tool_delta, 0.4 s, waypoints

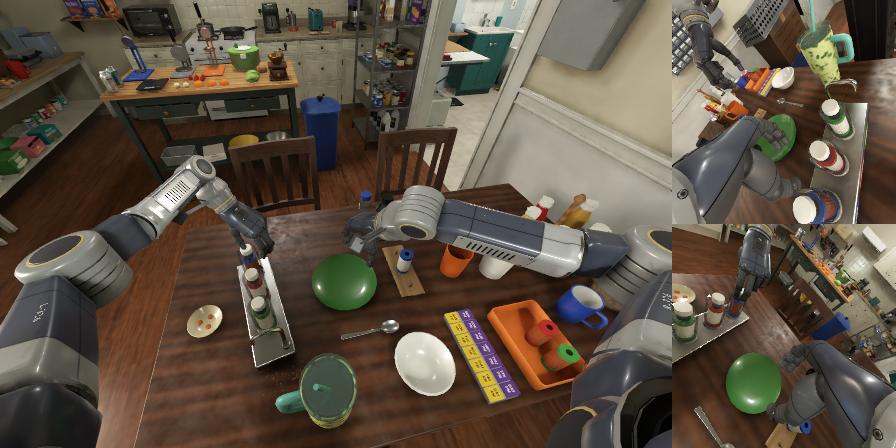R 57 489 389, 0 100 0, -56 0 83, 56, tips 15 11 125, 24 82 126, 6 83 126, -10 40 66, -22 39 60. L -224 555 451, 0 100 0, -94 0 35, 52, tips 15 -13 125, 24 -81 126, 6 -80 125, -10 -40 66, -21 -40 59. Base. Camera 777, 0 71 70, 100 0 0

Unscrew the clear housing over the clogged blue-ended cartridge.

R499501501500500500499t500500500i500500500m500500500r500500500l500500500 L502500500500500500501t500500500i500500499m500500500r500500500l500500500 B500500500
